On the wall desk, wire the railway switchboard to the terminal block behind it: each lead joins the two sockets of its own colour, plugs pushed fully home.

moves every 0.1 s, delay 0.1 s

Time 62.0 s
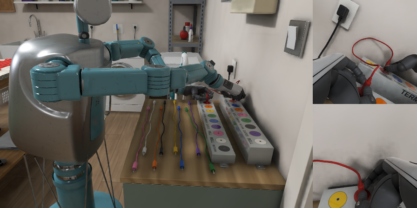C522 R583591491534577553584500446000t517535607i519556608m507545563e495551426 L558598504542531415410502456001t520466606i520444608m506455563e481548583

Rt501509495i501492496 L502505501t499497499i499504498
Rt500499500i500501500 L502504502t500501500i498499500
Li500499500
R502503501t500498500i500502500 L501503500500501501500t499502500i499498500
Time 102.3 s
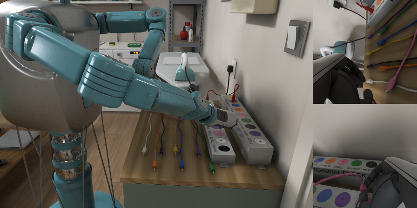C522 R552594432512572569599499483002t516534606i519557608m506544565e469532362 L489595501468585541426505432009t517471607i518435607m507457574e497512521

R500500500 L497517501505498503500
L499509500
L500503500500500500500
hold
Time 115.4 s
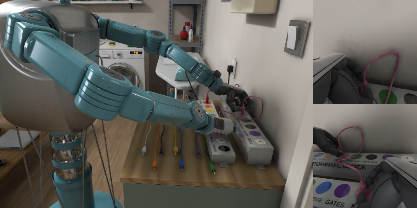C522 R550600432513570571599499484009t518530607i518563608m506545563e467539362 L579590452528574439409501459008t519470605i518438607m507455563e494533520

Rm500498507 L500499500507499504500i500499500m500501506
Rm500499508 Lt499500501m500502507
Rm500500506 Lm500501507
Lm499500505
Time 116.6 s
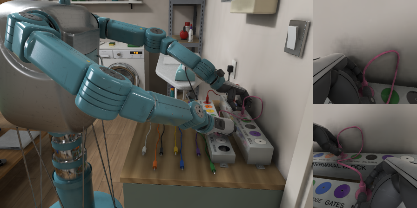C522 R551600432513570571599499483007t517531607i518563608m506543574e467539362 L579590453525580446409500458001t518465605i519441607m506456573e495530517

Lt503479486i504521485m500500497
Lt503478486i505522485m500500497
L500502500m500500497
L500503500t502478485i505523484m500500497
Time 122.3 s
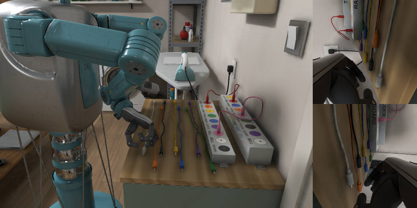C522 R483602406500568427599493493010t517529606i518564607m506543574e485525393 L493602527512568572401507510009t518470606i518435608m506457574e496520535

hold
hold
R503508513 L500508496500501501500
R504515524 L501516493
R503516518 L501517495500501500500
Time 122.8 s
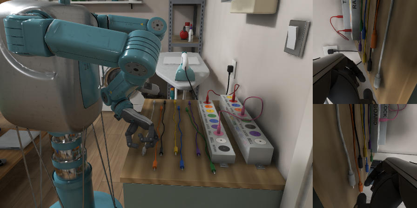C522 R484603408499568427600493493010t517529606i518564607m506543574e485526395 L493603526512568572401507510009t518470606i518435608m506457574e496521534

R501513506 L500513498
R500509500 L500508499
R500505500 L500505500
R500503500 Lt501501500
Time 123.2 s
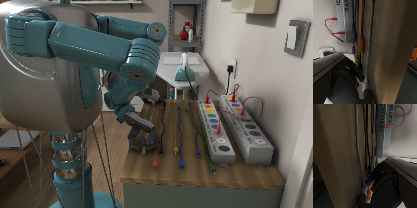C522 R484609413499568427600493493010t517529606i518564607m506543574e485531400 L493609525513568572401507511009t517470606i518435608m506457574e496526532

hold
Rt502499501
Rt503499501 Lt502501502
Rt502502501i500498500 Lt502499501i500503500
R501502499t502504501i500495501 L500502500t502496501i501505500
Li500505500
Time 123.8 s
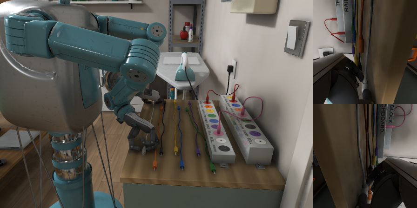C522 R484609413499568427600493493008t516530606i518563608m506543574e485531400 L493609525513568572401507511008t516470605i518436608m506457574e496526532

R501503499i501495500 L501503500i501505500
Rt502503500i501494499 Lt501497501i500505500
Ri501494500 Li501505500
Rt502502500 L500503501t502497500i501505500
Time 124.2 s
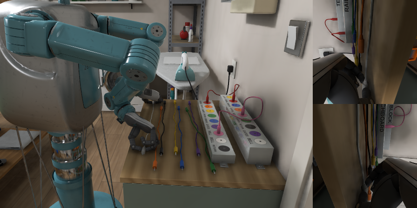C522 R485609413500568427599493493003t516534606i518560608m506543574e485531400 L493609525513568572401507511003t516466606i518440608m506457574e496527532

Rt501499500i500499499 Lt502500500i501505500
Rt502501499i501497498m500500499 Li500502499
Rt502504497i501494496m500500497 Lt502498498i501504497m500500498
Rt502505498i501493497 Lt502494497i501506496m500500497
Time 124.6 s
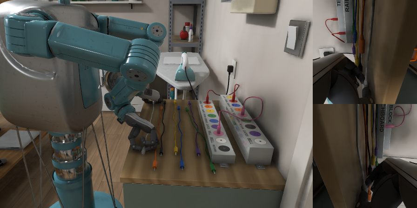C522 R485609413500568427599492493002t516534605i518559607m506543574e485531400 L493609525513568572401507511002t516466606i518442608m506457574e496526532

Rt502506498i501493497m500500497
Rm500500497 Li501507497m500500497
Rm500500497 Lm500500497
Rm500500497
Lm500500497
R499502500m500500497 L499502500
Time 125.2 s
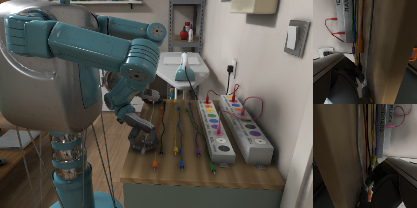C522 R485609413500568427599493493001t517535605i518558607m506544568e485531400 L493609525513568572401507511001t516465605i518442607m506456569e496527532

R499499502 L499499498m500500497
R500495504 L499495495
R503486508i501493497m500501497 L501486487m500500497
R508477511501501500500t500504498i501495498 L503478479499500500500t500496498i501505498m500500497
R516472511505501498500t500502499i501497499 L507475471495501501500t500498499i501503499m500499498
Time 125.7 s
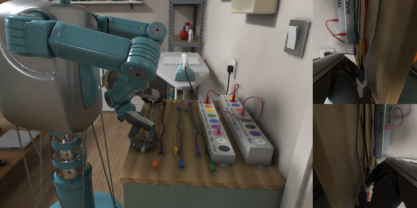C522 R485606414499568427600493493001t518534606i518558607m507544565e485529401 L493606522513568572401507511001t518466606i518442607m506456566e496525531

R523470507510502497500m500500501 L512474466490502503500
R530470503514503496500 L516474461485502504500i500503499m500499501
R536469500517504495500i500497499 L520474458482502504500
R541469497520504494500 L524474455480503505500e498473513
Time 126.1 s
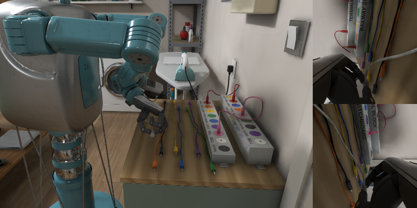C522 R494594418500577437599490489002t518534606i519558608m507544564e486517395 L498596507511578562401505512001t517466606i519442608m506456564e497515531

R543470495522505493500 L527474452478504505500t500497498i501504498e497476514
R546471492524505493500 L529474449476504505500t500496498i501505498m500500499e497483516
R549471491525505492500 L531475448475504506500t500495498e497491515
R551472489525505492500 L532476447474504506500i501506497e498499512
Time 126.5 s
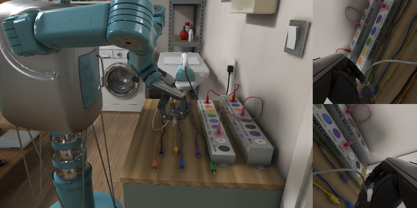C522 R513582417505593464597487478002t517534606i518558608m507544564e480505376 L508585486507594534401501516002t517466606i519442608m506455564e496506537

R552473488526505492500t500503498i501496498 L534477447473504506500t500494497m500500499e499504507
R553476487526505492500t500504498i501495498m500500499 L535480446473504506500e501510501
R554478486526505492500t500505497i501495497 L536483446473503506500t501493497i502507496e502514496
R553482486526505492500t500506497i501494497 L536486446473503506500e503519489
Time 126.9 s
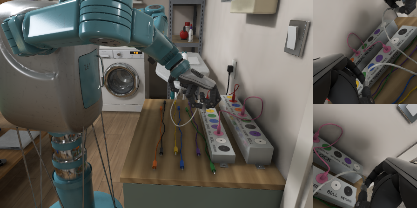C522 R536570414515599500593486465002t517534606i519557608m507544564e471504361 L522575461498600497402499522001t517466606i518443608m506455563e495506539

R553486486525506492500i501493496m500501499 L537489447474504506500e503522484
R552492486524505493500 L536494449475504506500e503525477
R550499486522505493500 L535500451477503505500e502528470
R544512488520505494500 L532511455479502505500e499532465
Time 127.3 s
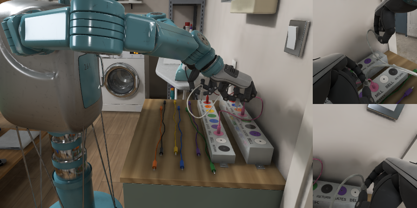C522 R559563409526590533588491454002t517534606i518557608m507545563e469508358 L537569437487591461404498528001t517465606i520443608m506455563e497515532

R536524490518504494500 L528521460481502504500
R524534494516503495500 L520533472484502503500
R512540497512503496500 L512541484487501503500
R504538501507502498500 L506542493
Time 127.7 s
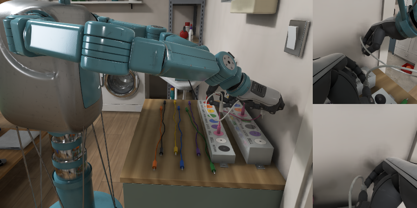C522 R575570404536576554585497448002t517534606i518557608m507545563e472519361 L548575419479576438405500532001t517465606i520443608m506455563e495529517

R501532501503501499500i501494497 L502538498497500500500i500506497
R500524501t500503498i501496498 L499529499i500507496
R500519501t500502499i501497498m500499501 L499523500t501496498i500505497
R500511500 L500513500t501497499i500504498
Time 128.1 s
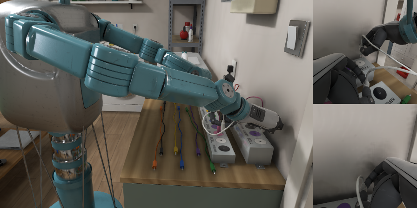C522 R576583405539571559584499446002t517534606i518557608m507545563e472528364 L549590417478571433405501532001t517465606i519443608m506455563e490542510

R500506500m500499502 L500506500m500500501
Lt500497499m500500502
hold
hold
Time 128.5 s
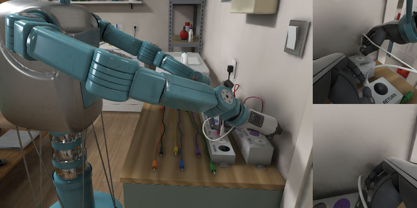C522 R576586405539571559584499446002t517534606i519557608m507544565e472530365 L549594417478571433405501532002t517466606i519443608m506455564e489544508

hold
R500501501 L500501500502499500500
R500502501 L500503501503499499500
R500503500501500500500 L500503501502500499500
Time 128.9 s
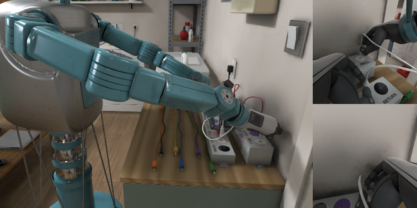C522 R576586405539571559584499446002t517534606i519557608m507544565e472531365 L549594417478572434405501532002t517466606i519443608m506455565e489543508

R501503500 L501504501
R501504500 L500504500
R500504500 L500504500
R499503500 L500503500
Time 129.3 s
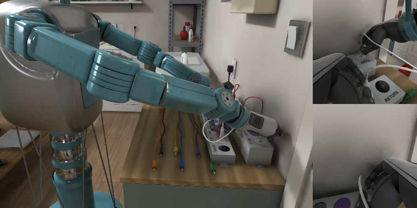C522 R576588405539571559584499446002t517534606i519557608m507544565e472532366 L549596417479573435405501532002t517466606i519443608m506455565e488544508

hold
hold
Lt500496498
Lt501495498i501505498m500500499
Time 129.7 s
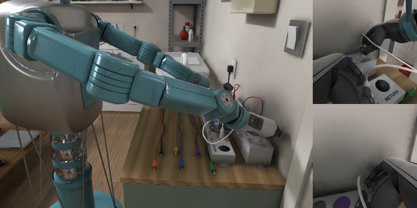C522 R576588405539571559584499446002t517534606i519558608m507544565e472532366 L549596417479573435405501532002t517466606i519443608m506455565e488544507

Lt501494497
Rt501503499i500496499 Lt501493497i501507497
Rt501506497i501493497m500500501 Lt501486493i502513493
R500502500t502511495i502489495 L500502499t503479487i504519486m500500501
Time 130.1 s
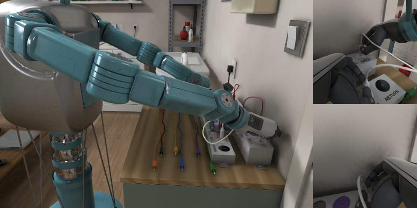C522 R576588405539571559584499446002t517534606i519558608m507544565e472532366 L549596417479573435405501532001t517466606i519443608m506455564e488544507

R500503500i502488493m500500499 Lt503475484i505522483m501500500
Rt502512494 L499503500m500500499
R501504500t502515492i502486491m500501498 L499504500t503475483i505523483
R500506501t502518490i503483489 L499506500
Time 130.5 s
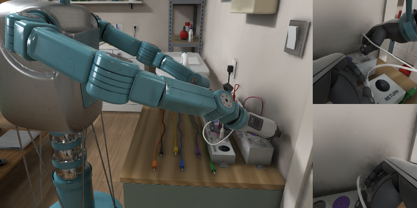C522 R576589405539571559584499446002t517534606i518557608m507544565e472532366 L549596417479573435405501532001t517465607i518443608m507455564e488544507

R500507500t502520488i504481487m500501499 L499507499
R500508500t503522486i505479485 L500508499
R500508500t503524484i504478483m500500499 L500507499
R500506500t504525484i505477483 L499507500
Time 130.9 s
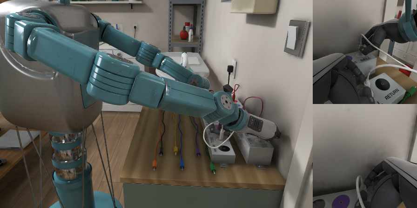C522 R576590405539571559584499446002t518534606i519557608m507545563e472533366 L549598417479573435405501532001t517465607i519443608m506455563e487545506

R500507501t503525483
hold
hold
hold
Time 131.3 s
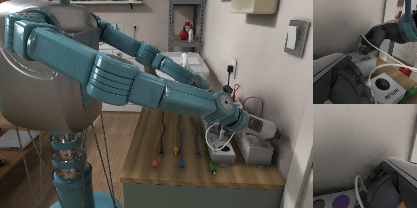C522 R576590405539571559584498446002t518534607i519557608m507545563e472533366 L549598417480573435405502532001t517465607i519443608m506455563e487545506

R499507500 L500507501
R499507499 L500508502
R499508499 L500509502
R499509499 L500509503
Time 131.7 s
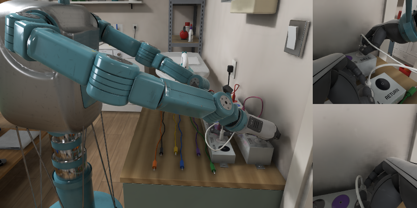C522 R576590405539570559584498446002t518534607i519557608m507545563e472533366 L549598417479573435405502532001t517465607i519443608m506455563e487545506

R499510500 L500511502
R499512500 L499510500
R499513500 L498510498
R499513500 L497506495t504481488i504518487
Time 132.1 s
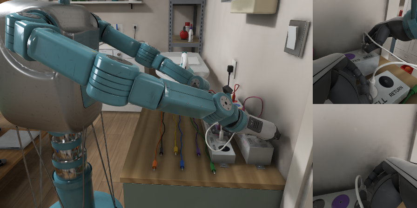C522 R576591405539570559584498446002t519534607i519557608m507545563e472534366 L550600419480573435405501531000t517459603i520449605m506455563e486546506

R499510501
Li504519487
Lt504481487i504520486
hold
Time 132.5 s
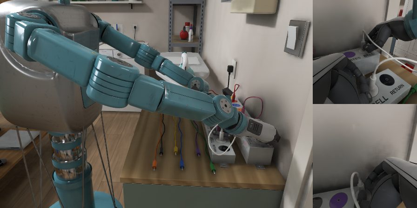C522 R576592404539570559584499446001t519535607i519556608m507545563e472535366 L550601419480573435405501531000t517458604i519448606m506455563e486547505

Lt505480486i505520485
Lt504483488i504518487m500499498
Lt503487491i503515490m500499497
R501501499500500500500 L501501500500500500500t503491494i503511493
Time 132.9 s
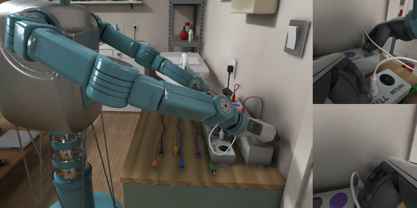C522 R576592404539570559584499446001t519535607i519556608m507545563e472535366 L550601419480573435405501531000t517458604i519448606m506454562e486547505

Lt502495497i502507497m500499497
R501501500 Lt501499499i501503499
Lt500502501i499500501m500500499
Rt503526482i506477482 L499500498t500501501m500502503
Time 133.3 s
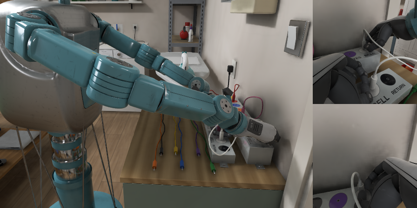C522 R576592404539570559584499446001t519535607i519556608m507545563e472534366 L551601420479574435405501531000t518459604i523449606m506453560e486547505

Lt502494497i500506497m500501503
Rt502523485i505480485m500500501 Lt502494498i501505497m500500504
Rt500512493i502491492m500499505 Lt501501500i499498499m500502507
Rt499500498i500503498m500498508 Lt500508503i496491501m500501508
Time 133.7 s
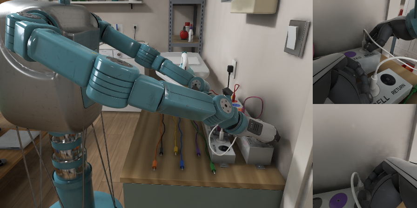C522 R576592404539570559584499446001t519535607i518556608m507545563e472534366 L551601420480573435405501531000t518459605i522449607m506454563e486547506

Rt499496500i499507500m500499506 Lt500510502i497488501m500503509
Rt499495500i499508500 Lm500500506
Rt499495501i499506501m500500502 Lt500506500m500500503
Rt500498500i500502500m500500502 Lt500502500m499500504
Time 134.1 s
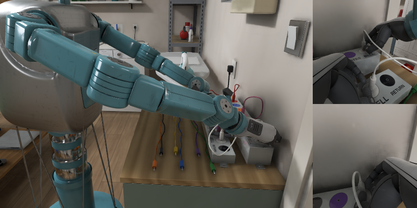C522 R576592404539570559584499446007t518531606i518563608m507544570e472535366 L551601419480573435405501531005t518468606i518438608m507457571e486546505

Rm500500504 Lm499500504
Rt500501500i500499500
Lm500500503
R500497501 L499497498
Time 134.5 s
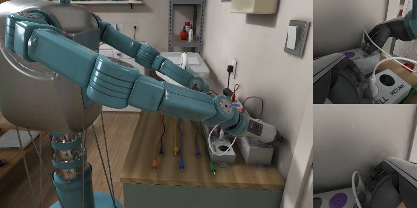C522 R576592404539570559584499446008t518530606i518564608m507544574e472535366 L551601419479574435405501531008t517469606i518437608m506456575e486546505

R501493502 L497491495m500501502
R501490503 L496485493m500501500
R501490503 L496484493m500500498
R501492502 L497489494m500500498
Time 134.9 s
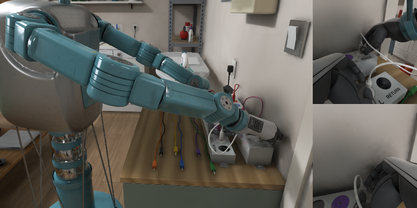C522 R576589405539570559584499446008t518531606i518563608m507544574e472533366 L549597417480573435405501531007t517469606i518437608m506457576e488545507

L498495497
hold
hold
hold
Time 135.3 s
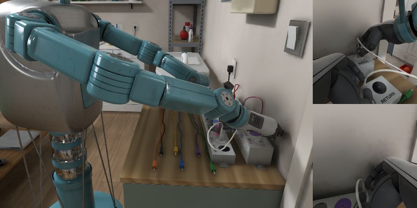C522 R577587405539570559584499446008t518531606i518563608m507544574e472532366 L548594416480573435405501531007t517469606i518437608m506457575e489543508

R500499500t500504500i501496500 L501500501t500496500i500504500
Ri501495500 L502500502t500495500i500505500
R500499500 L502501501i500505500
Rt500502500i500495500 Li500505500
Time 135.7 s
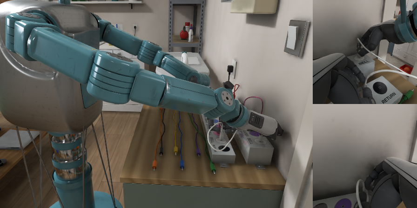C522 R576587405539570559584499446003t518534607i519560608m507544574e472532366 L549594416480573435405501531002t518466607i518440608m506457574e489543508

Rt500502500i500495500 Lt500503500i501505500
Rt500499500i500495500 L500500500i500501500
R499501500t501507495i502491495m500500499 L500501501t501493495i502508495m500500498
R499502500t502518489i504483488m500500497 L500501502t502481489i503516488m500500497
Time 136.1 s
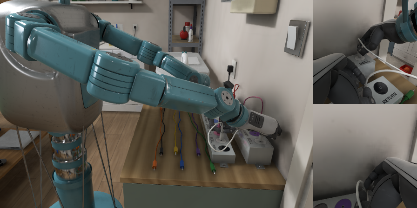C522 R577587405539570559584499446001t518534607i518557609m507544574e472532366 L549595416480573435405501531002t517467607i519444608m506457574e489543507

R499503500t504526483i506477482 L500502503t503475484i505521483m500500497
R499504500m500500497 L500503502m500500497
Rt503526482m500500497 Li504522483m500500497
Rm500500497 L501504501t503475483m500500497
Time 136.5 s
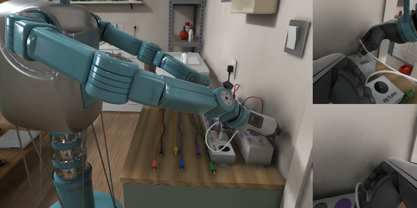C522 R576587405540570559584498446001t519534608i519555608m507544571e472532365 L549595417480573435405501531001t518466607i519444608m506457571e489543508

Rm500500497 Li505522484m500500497
Lt502474481m500500497
Rm500500497
Lt501473480i505522485m500500497
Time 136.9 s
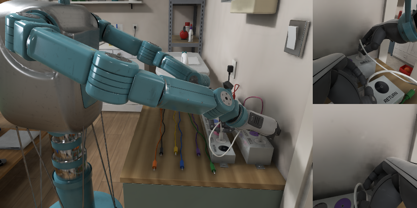C522 R576587405539570559584498446001t519534608i519555608m507544567e472532365 L549595417480573435405502531001t521467608i519446607m506457567e489543508

R499505500 L500504501
R499506500m500500497 L500505501
R499508500 L499507501t501472479i505522484m500499498
R499510500t502527480m500501498 L499509501
